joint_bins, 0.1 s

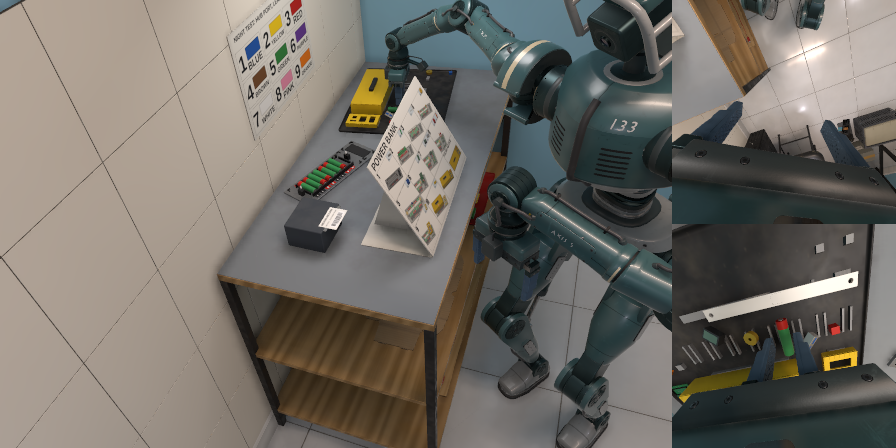R joints 66 112 -120 49 137 -60 -29, -7 -788 57, 1 0 -100, 77 64 0, 26. L joints 87 26 -75 106 91 -104 79, 411 67 223, 0 0 -100, 0 100 0, 110. Torso joints 414. Base. Camera 973 539 1044, -33 -66 -68, -83 54 -13

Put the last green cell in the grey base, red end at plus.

128 128 128 128 128 128 128 61 128 128 128 128 128 128 128 255 128 128 128 128
